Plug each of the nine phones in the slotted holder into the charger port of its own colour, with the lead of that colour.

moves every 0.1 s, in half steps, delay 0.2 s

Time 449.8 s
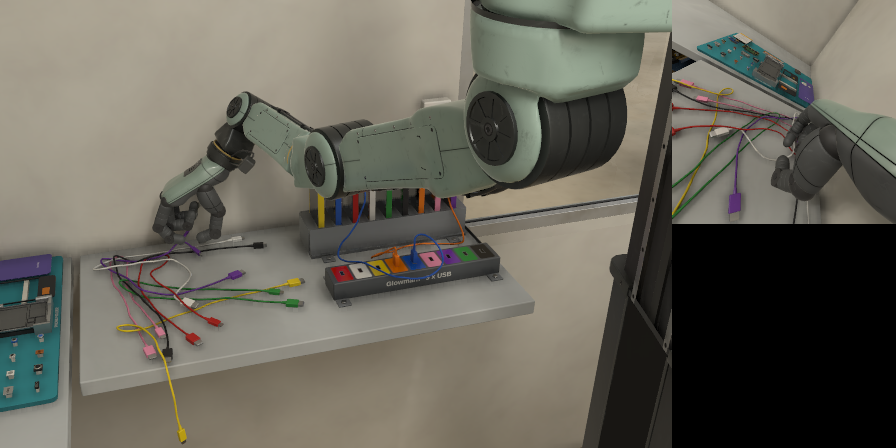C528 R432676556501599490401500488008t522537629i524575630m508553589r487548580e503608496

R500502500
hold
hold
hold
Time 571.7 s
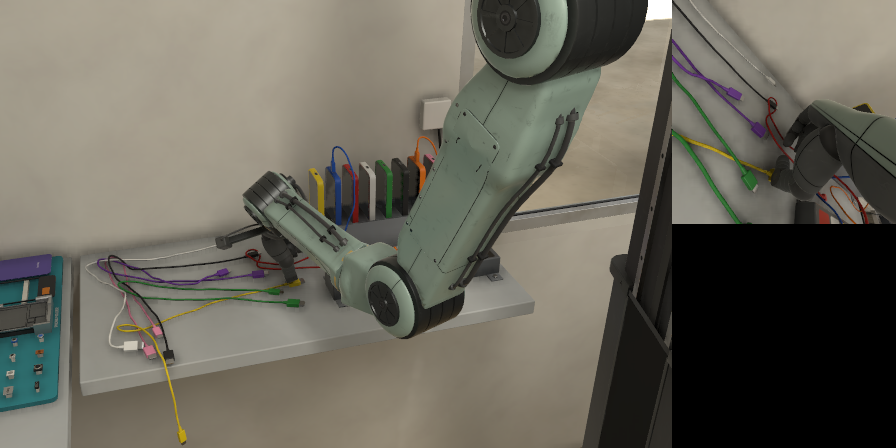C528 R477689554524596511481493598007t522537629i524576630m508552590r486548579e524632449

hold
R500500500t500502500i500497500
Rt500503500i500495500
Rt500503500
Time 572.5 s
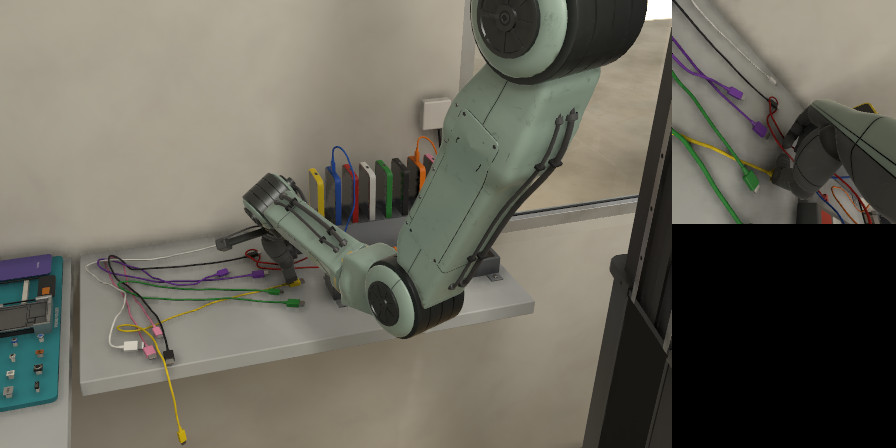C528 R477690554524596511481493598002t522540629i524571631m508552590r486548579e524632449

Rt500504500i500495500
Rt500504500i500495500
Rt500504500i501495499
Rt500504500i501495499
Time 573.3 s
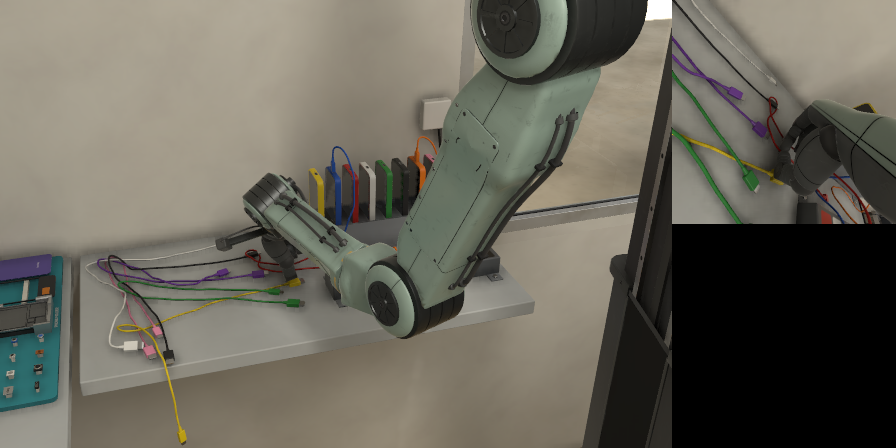C528 R477690554524596511481493598000t522546630i525563632m508552590r486548579e524632449

Rt506531477i507472475
Rt505530478m500500496r500500496
Rm500500496r500500497
R500498500i507473476m500500496r500500497
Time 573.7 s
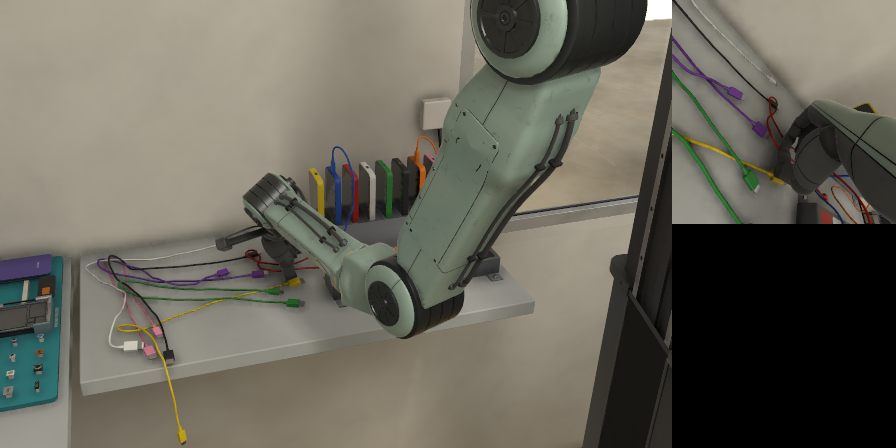C528 R477690554524596511481493598000t523548629i525562631m508551586r486548576e524632449

R500496500m500500496r500501497
R503490500m500500496r500501497
R503484500m500500496r500501497
R504476501499500501500m500500497r500501497
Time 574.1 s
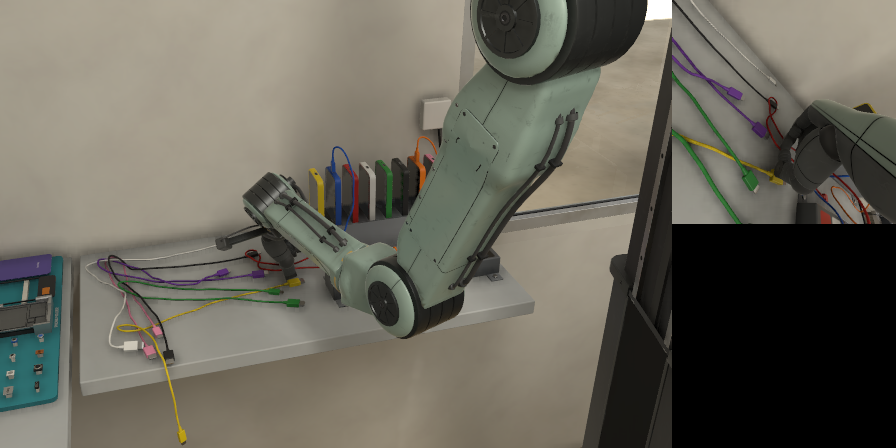C528 R477689554524596511481493598000t523548629i525562631m508551582r486549572e524632449

R504468501m500501498
R506460500497500503500m500501498r500501498
R508452500497498503500m500502498r500502499
R510446501495498503500
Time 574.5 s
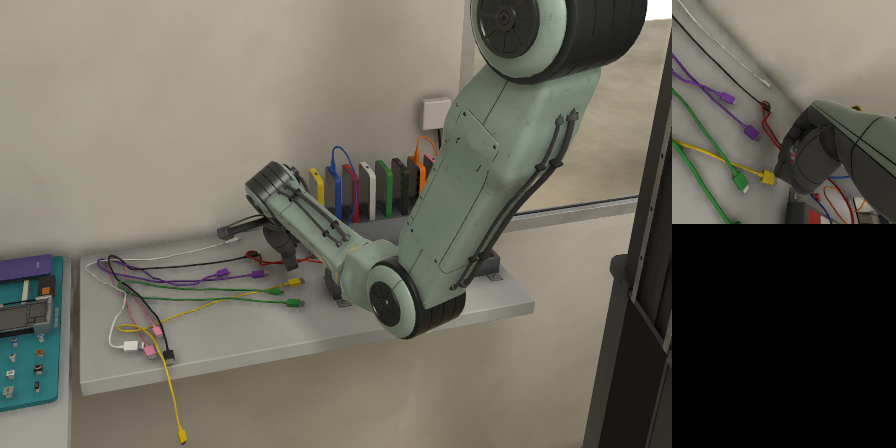C528 R478684554523597511481493598000t523548629i525562631m508552578r486550569e524632449

R510444501495498503500r500501499
R507442498496496504500
R505444497495496506500
R507446498493496505500
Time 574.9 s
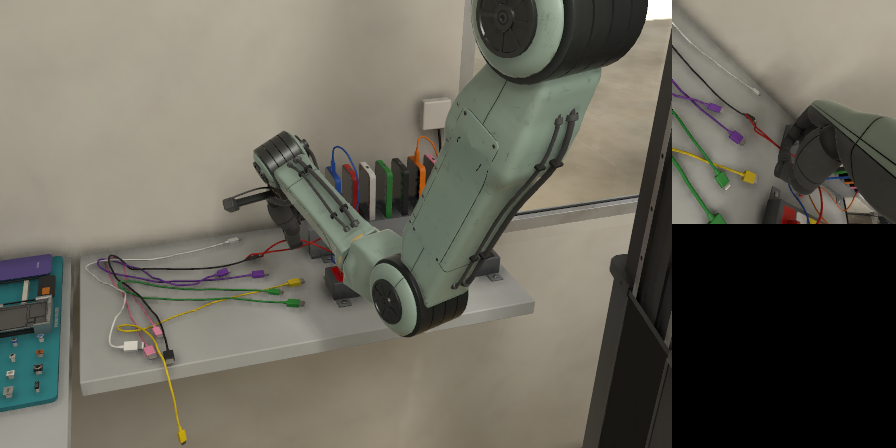C528 R479673554521597509480496598000t523548629i525562631m508554576r486552568e525632450

R504448498493496505500
R503454497496496504500
R504464498497498503500
R503476497497498503500
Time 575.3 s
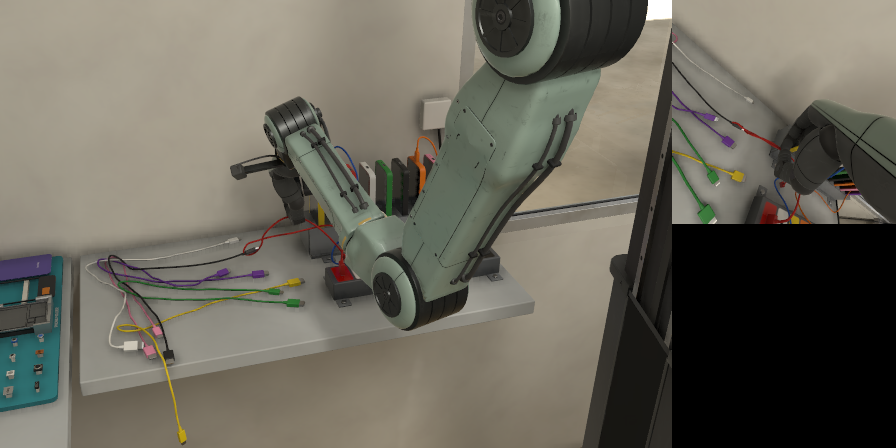C528 R480660553516599505477499597000t523548629i525562631m508554576r486552567e525631452

R501482499497498503500
R500490500
hold
hold
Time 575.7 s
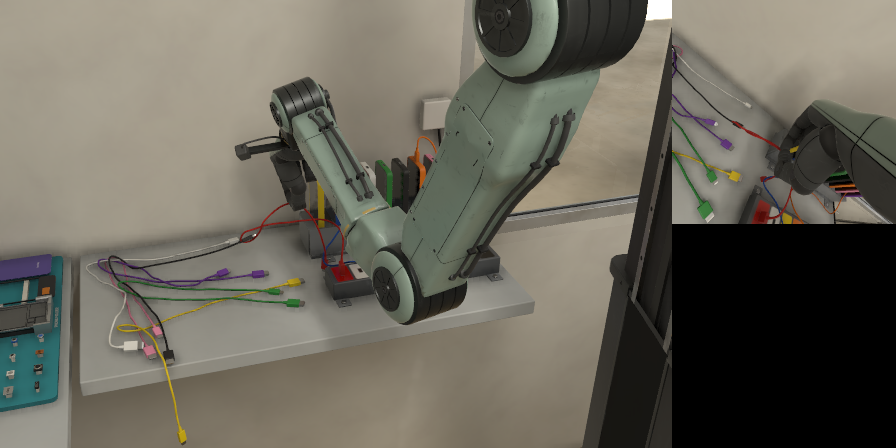C528 R481654552513599504475500597000t523548629i525562631m508554576r486552567e525631454

hold
hold
hold
hold
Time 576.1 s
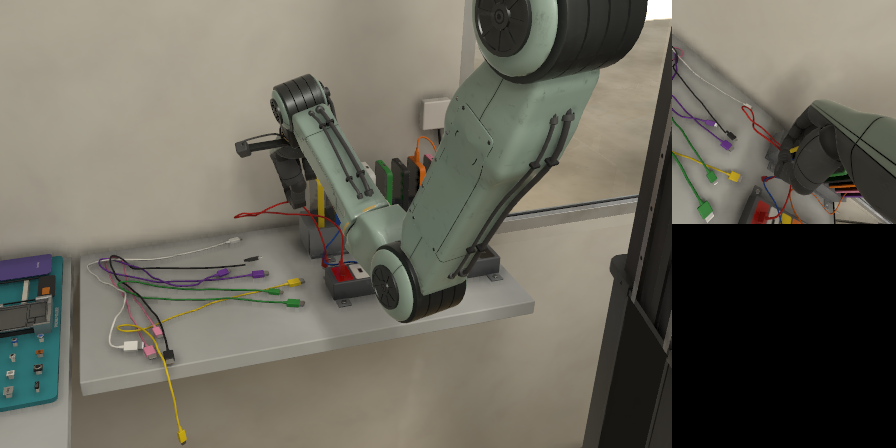C528 R481654552513599504475500597000t523548629i525562631m508554576r486552567e525630454

hold
hold
hold
hold
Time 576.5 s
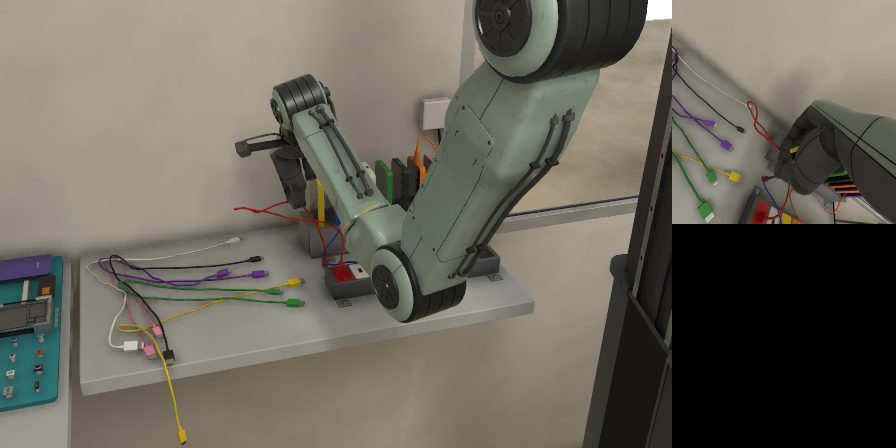C528 R481654553513599504475500597000t523548629i525562631m508554576r486552567e525630454

hold
R503494500
R506490500499500501500
R507482501499500504500
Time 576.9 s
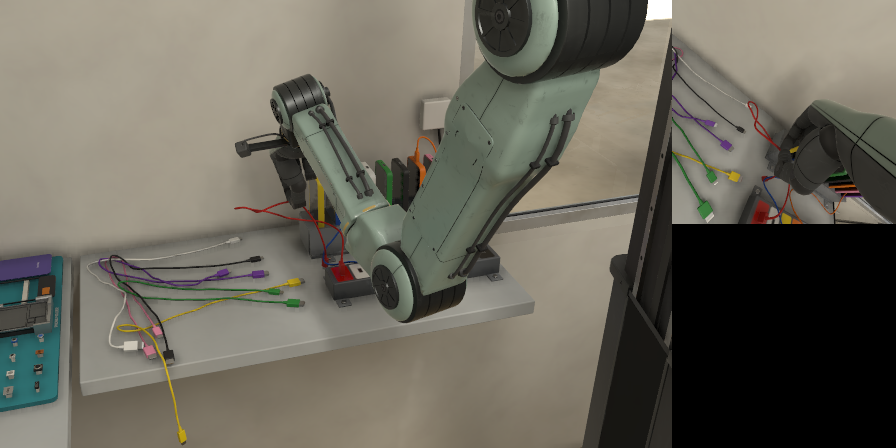C528 R481654552513599504475500597000t523548629i525562631m508554576r486552567e525630454

R510476501499500504500
R511468499499500504500
R513462498498500506500
R511458497498500509500
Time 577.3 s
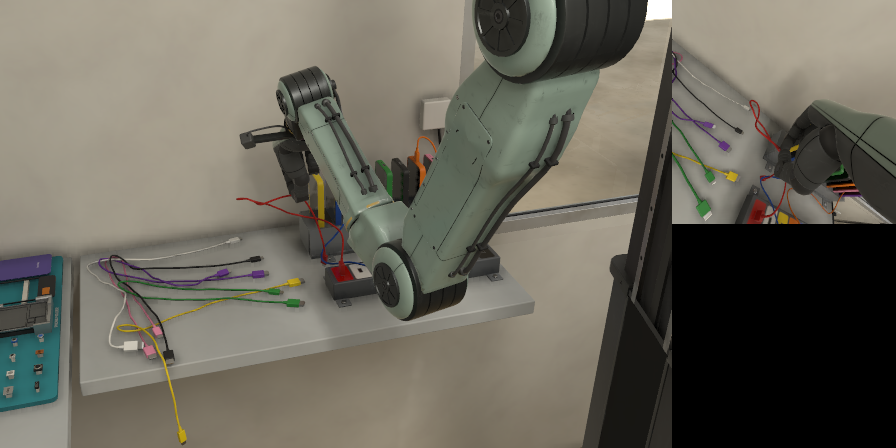C528 R482650553511599503475500597000t523548629i525562631m508554576r486552567e526630455

R511456497496500510500
R511460497498500509500
R505466497496500507500
R503476497498500506500
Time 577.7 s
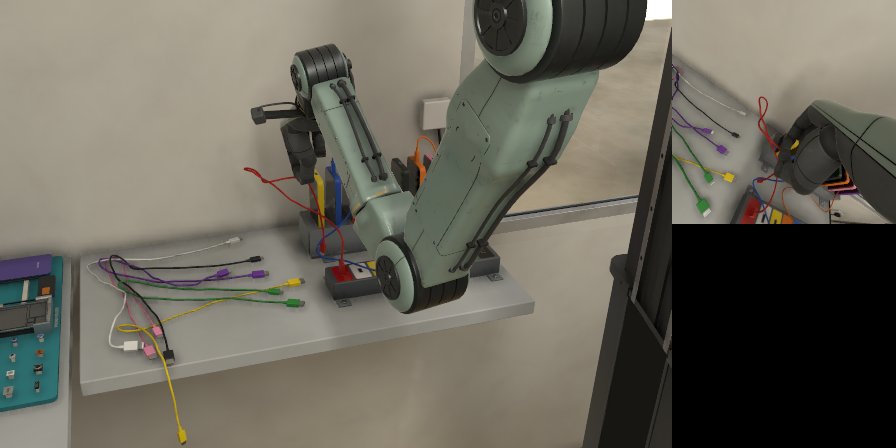C528 R484641552505600501475500597000t523548629i525562631m508554576r486552567e527629458

R503484500
R501494499499500501500
hold
hold
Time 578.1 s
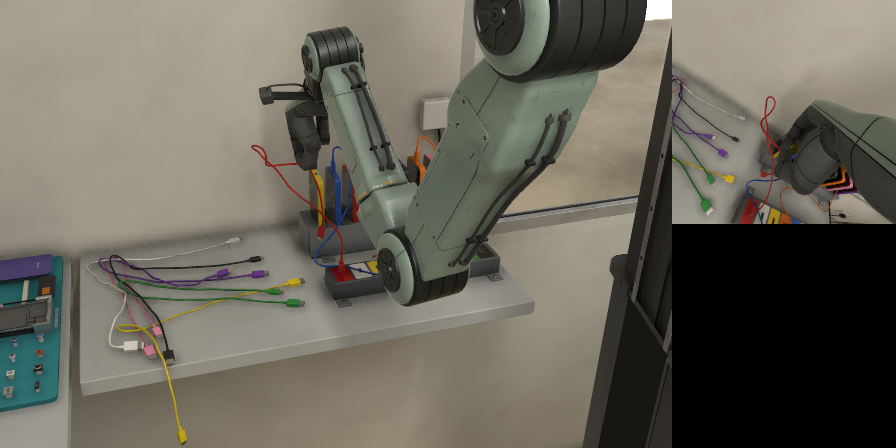C528 R485636551500600500475500597000t523548629i525562631m508554576r486552567e527628460

hold
hold
hold
hold
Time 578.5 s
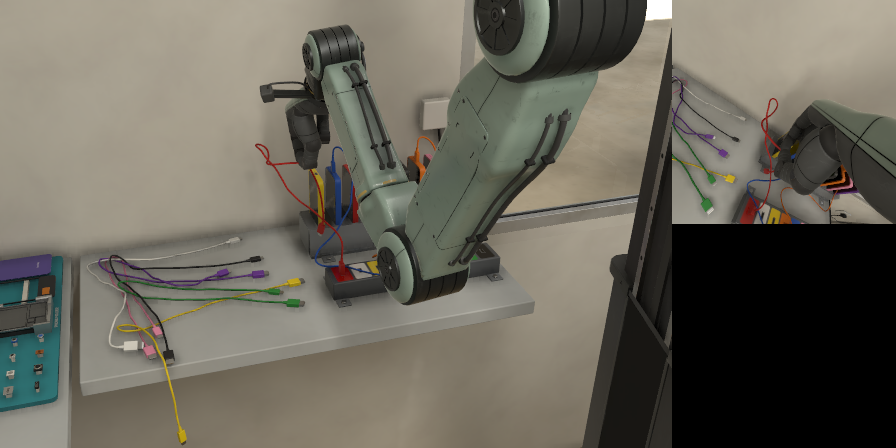C528 R485635551500600500475500597000t523548629i525562631m508554576r486552567e527628460

hold
hold
hold
hold
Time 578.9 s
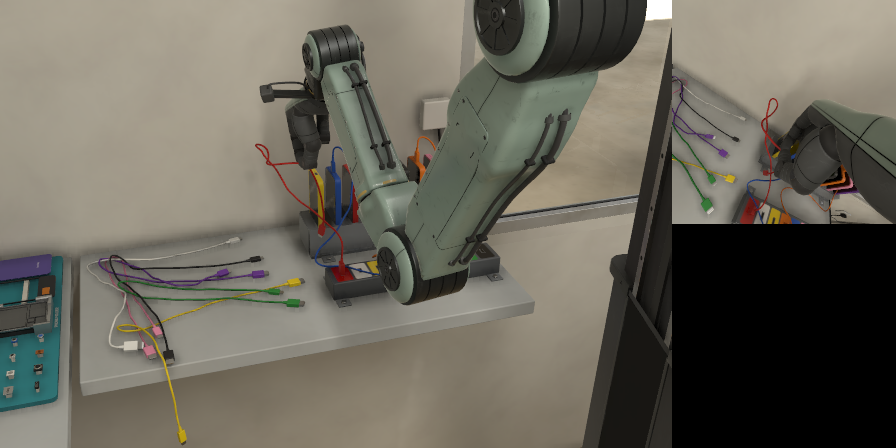C528 R485635551500600500475500597000t523548629i525562631m508554576r486552567e527628460

hold
hold
R504492498
R510482498
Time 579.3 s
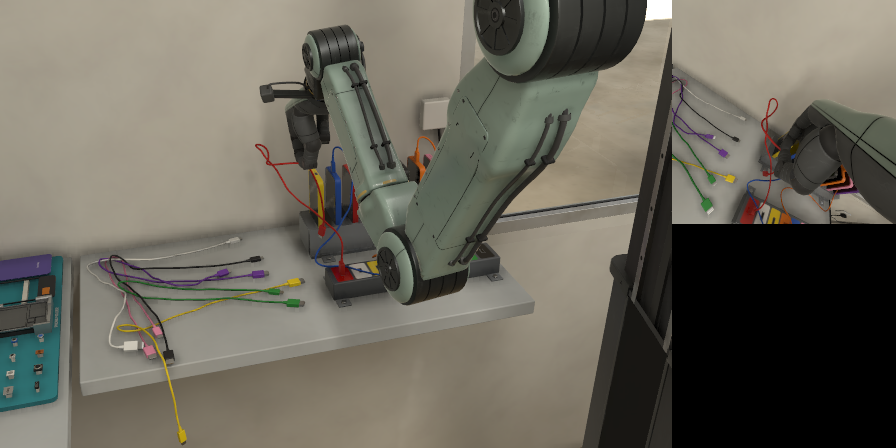C528 R485635551500600500475500597000t523548629i525562631m508554576r486552567e527628460

R518472492
R525464484501502501500
R532458473501504501500
R536456460503508500500
